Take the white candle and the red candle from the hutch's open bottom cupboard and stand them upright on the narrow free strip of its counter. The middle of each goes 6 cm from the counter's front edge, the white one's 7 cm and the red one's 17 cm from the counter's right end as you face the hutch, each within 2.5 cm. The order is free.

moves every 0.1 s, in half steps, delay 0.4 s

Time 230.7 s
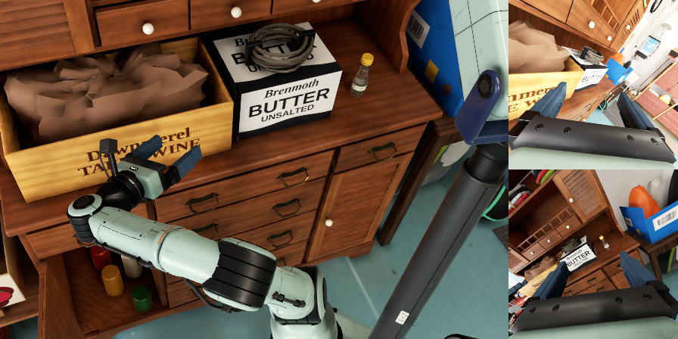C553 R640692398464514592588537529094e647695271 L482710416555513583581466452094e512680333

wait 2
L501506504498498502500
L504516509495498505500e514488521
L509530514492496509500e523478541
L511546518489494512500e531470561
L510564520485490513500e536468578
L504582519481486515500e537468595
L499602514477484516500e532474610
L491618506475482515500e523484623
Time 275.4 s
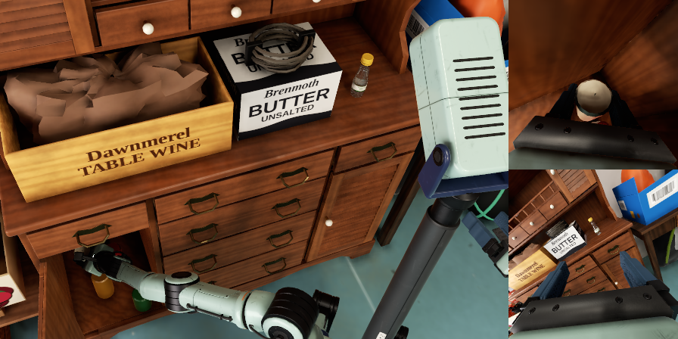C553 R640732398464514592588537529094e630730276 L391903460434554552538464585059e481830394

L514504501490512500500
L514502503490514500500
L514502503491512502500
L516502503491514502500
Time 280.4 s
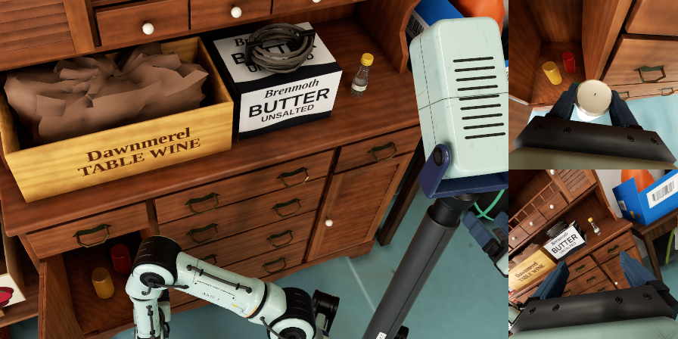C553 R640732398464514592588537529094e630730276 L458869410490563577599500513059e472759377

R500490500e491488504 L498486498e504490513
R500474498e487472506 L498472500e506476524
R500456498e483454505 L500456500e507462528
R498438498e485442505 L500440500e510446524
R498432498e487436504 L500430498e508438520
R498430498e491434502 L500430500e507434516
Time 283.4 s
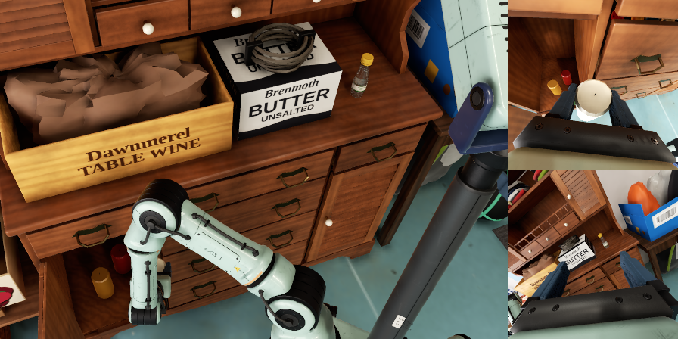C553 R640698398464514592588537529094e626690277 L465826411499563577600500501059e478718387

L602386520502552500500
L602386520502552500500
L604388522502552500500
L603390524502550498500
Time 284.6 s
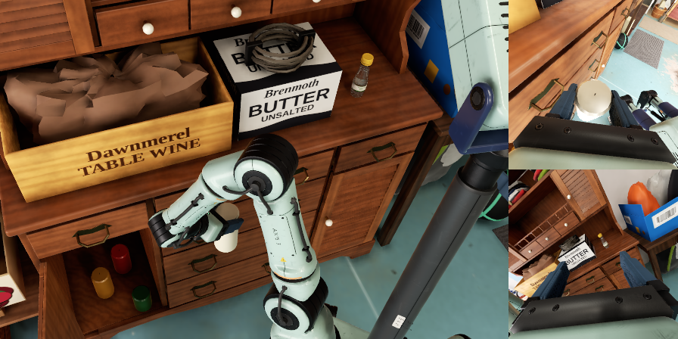C553 R640698398464514592588537529094e626690277 L512776422556563554570500428059e522681383

L611418556503542496500
L611422560503540496500
L612426565503534496500
L611430568503532496500
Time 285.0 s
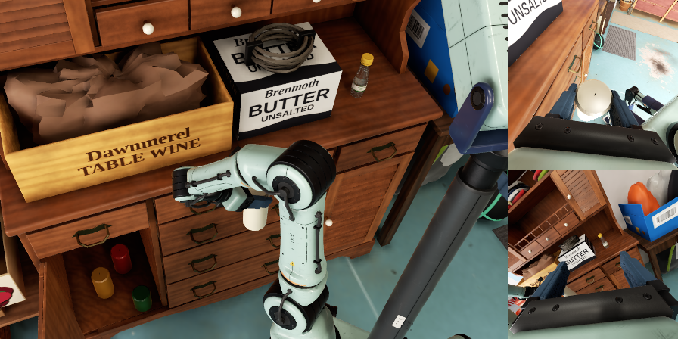C553 R641698398464514592588537529094e626690277 L529761429569562538548500412059e536677377

L613434571501528496500
L612436573501524496500e483506523
L612440575501518496500e479510533
L613442577501514496500
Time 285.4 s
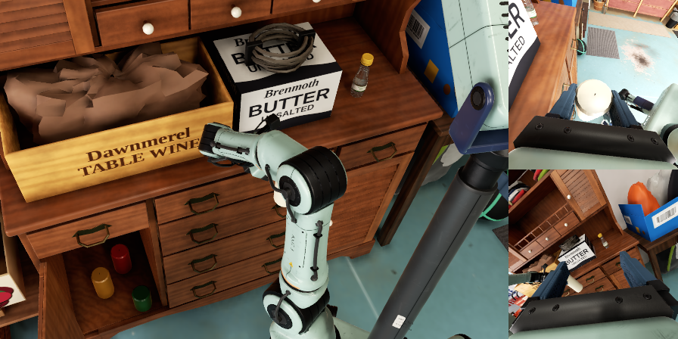C553 R641698398464514592588537529094e627690277 L547748439577560521527500404059e540676374

L613448581501510496500
L612450583
L611456587
L613458589503498496500
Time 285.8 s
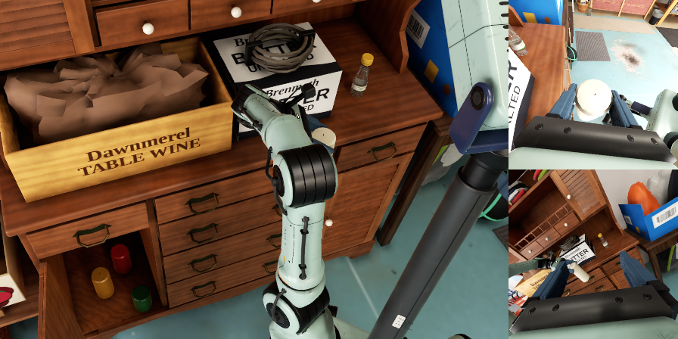C553 R641698398464514592588537529094e627690277 L566738451580559510513500401059e538676376

L613462591503492496500
L612464595503488496500
L611470599500482498500
L613476601500478500500
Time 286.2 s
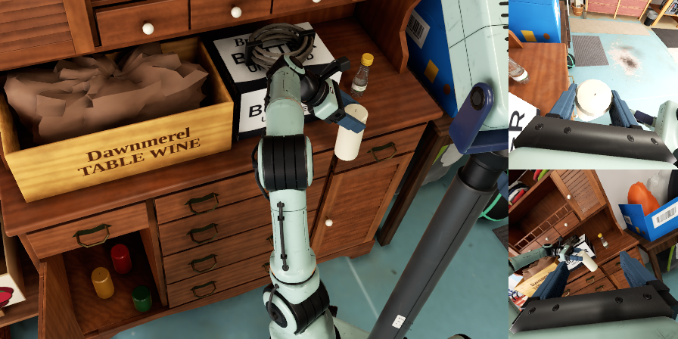C553 R641698398464514592588537529094e626690277 L584731464580559507509499400059e530680385

L612484605500472500500
L612492605500466502500
L610500607499462504500
L604510604499460504500
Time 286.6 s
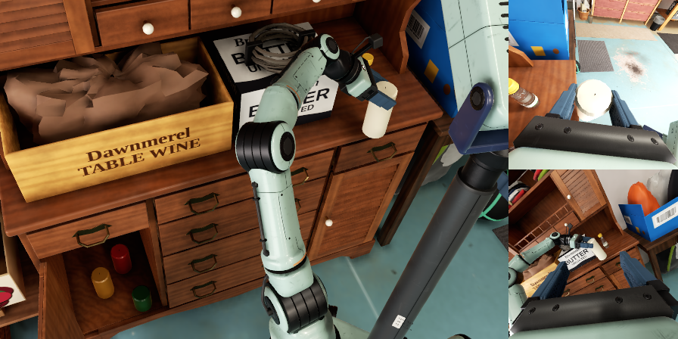C553 R640698398464514592588537529094e626690277 L602725479580559512514500401059e523690402

L591518597499462506500
L577528588499464504500
L559532573499470504500
L543538559501476504500
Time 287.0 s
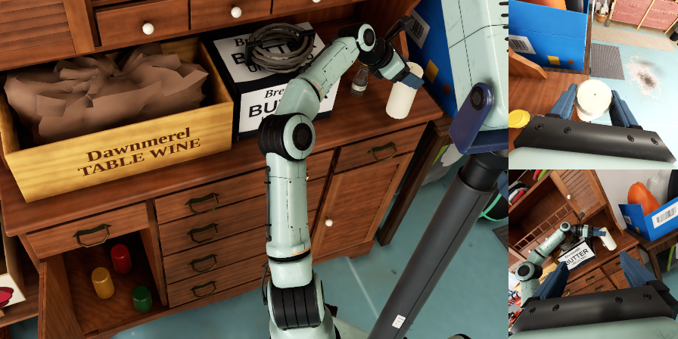C553 R640698398464514592588537529094e626690277 L620724496576560525532500405059e534700417

L526536544502484502500
L512530531
L505518517
L500508508
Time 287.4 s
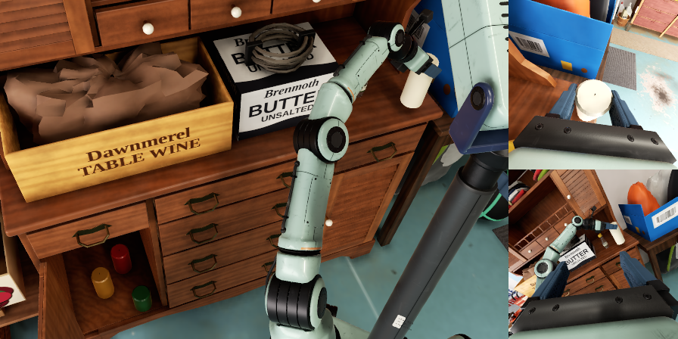C553 R641698398464514592588537529094e626690277 L632728510568563538549499413059e553710425

hold
hold
hold
L498506502
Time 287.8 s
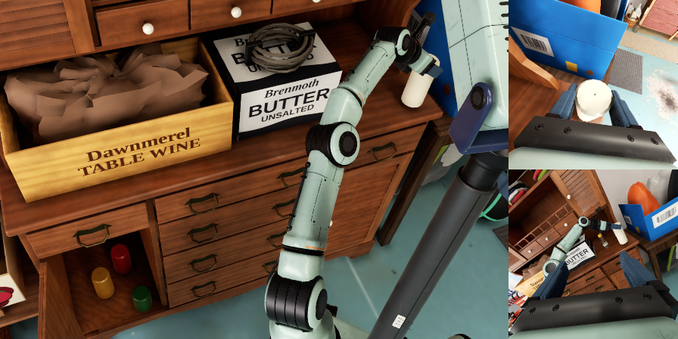C553 R641698398464514592588537529094e626690277 L635733514566563542553500415059e560715427

L499512506498500500500
L499516506
L501514504
L500508502
L500508500500500500521
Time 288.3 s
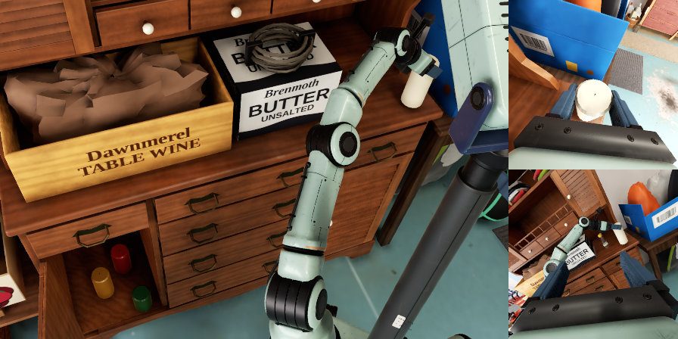C553 R641698398464514592588537529094e627690277 L635734515565563542553500415059e560716427

hold
hold
hold
hold
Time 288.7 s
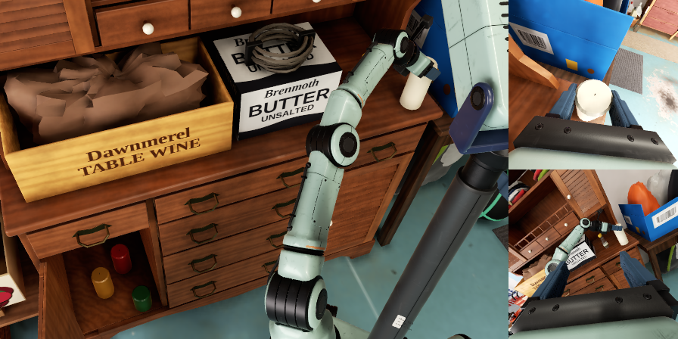C553 R641698398464514592588537529094e627690277 L635736516566563541553500415059e561717428

hold
hold
hold
L500502498
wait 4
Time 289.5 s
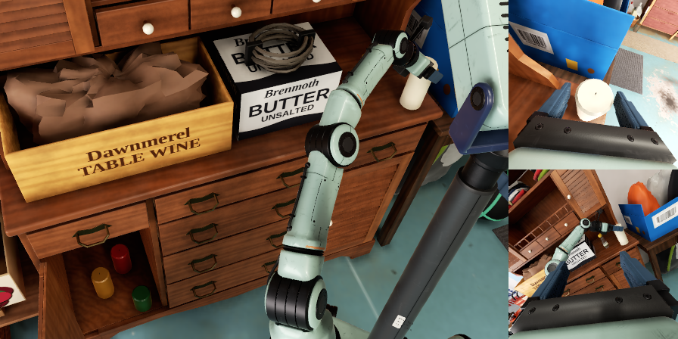C553 R641698398464514592588537529094e627690277 L635737516566563541553500415080e560717428

L491484494
L482468488
L471454480
L463452472500502500500
L449458459500506502500
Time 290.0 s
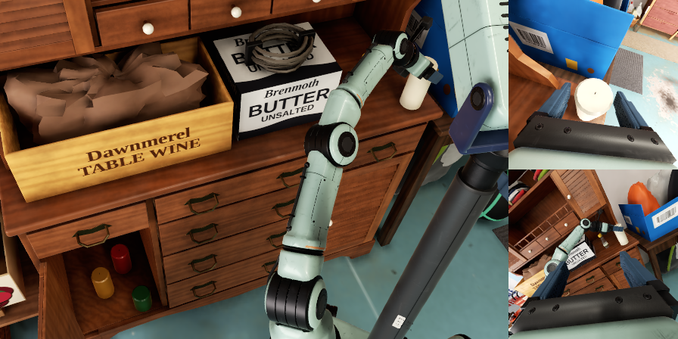C553 R641698398464514592588537529094e627690277 L635737515566563541553500415080e560717428

L433468444499510504500e411438464
L419488425497514504500e391432452
L409508411497518506500
L403526402497520506500
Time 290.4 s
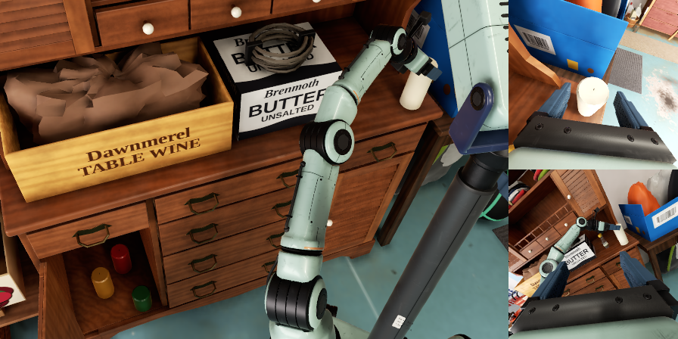C553 R641698398464514592588537529094e627690277 L631731513566563541553500415080e556712426

L402538397497522507500
L402546397497522507500
L401550399497522507500
L403554402497520506500
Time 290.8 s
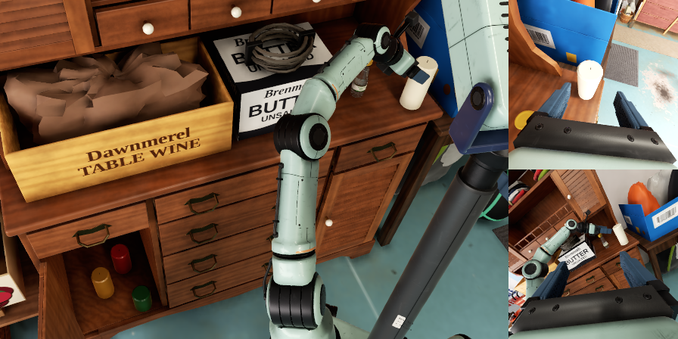C553 R641698398464514592588537529094e627690277 L619728502567565536548500412080e540701419

L403556404497520506500
L403558404497518506500
L402558406497516506500
L402558408497514504500
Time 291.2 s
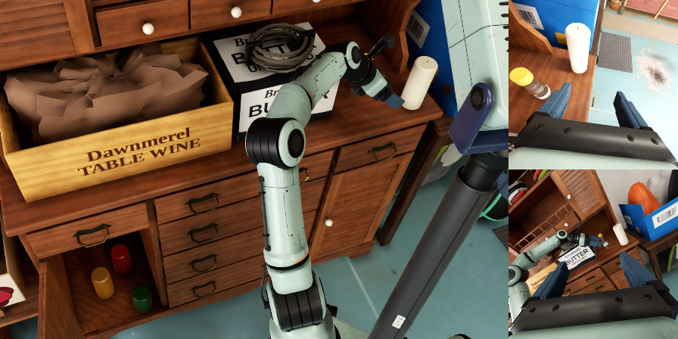C553 R640698398464514592588537529094e627690277 L603734486568568528537501407080e527690404

L401558410497512504500
L399560411
L399560413500506502500
L398562415500502502500e522486459
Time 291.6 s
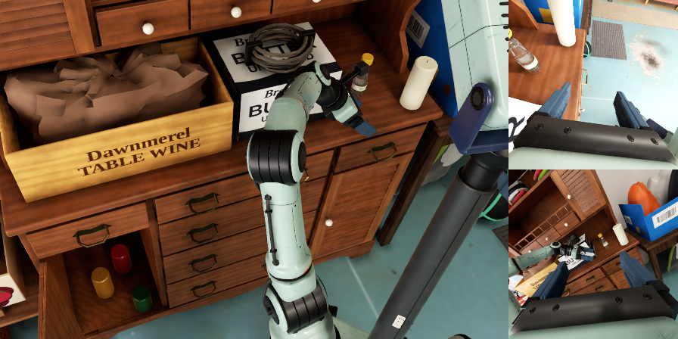C553 R641698398464514592588537529094e627690277 L587744470568570520528500404080e528682389

L400564417500498502500
L398566419500494502500
L397566421500490502500
L396566425500486502500
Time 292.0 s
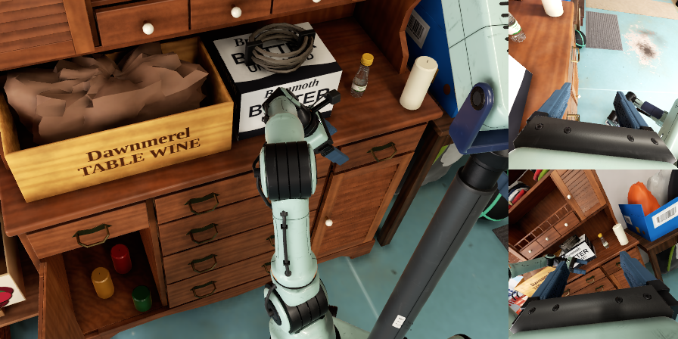C553 R641698398464514592588537529094e627690277 L571754455568572516523500403080e531678379

L396568427500482502500
L395570431498478500500
L393572434498474500500
L392572436498470502500
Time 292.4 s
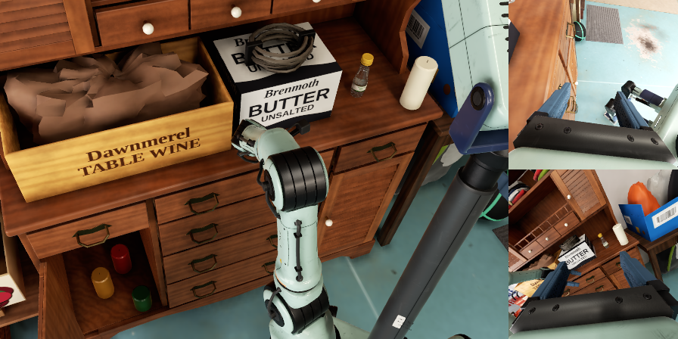C553 R641698398464514592588537529094e627690277 L555764442567572518526501403080e534676374

L389574440500468502500
L389574442499464504500
L386576445497462504500
L386576449497458504500
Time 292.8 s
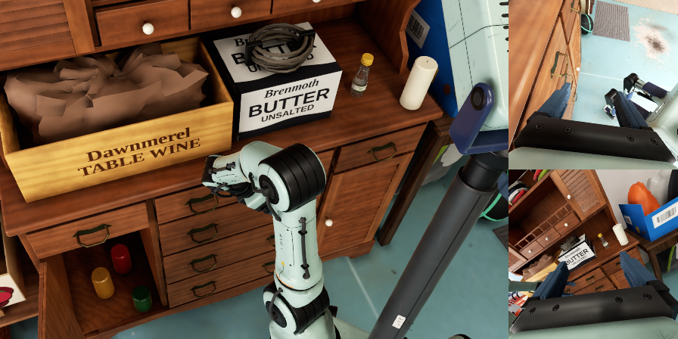C553 R641698398464514592588537529094e627690277 L538775430565572526537500407080e531677376

L383576451497456504500
L382578455497452504500
L382580459497452504500
L383582465498450502500e399572525
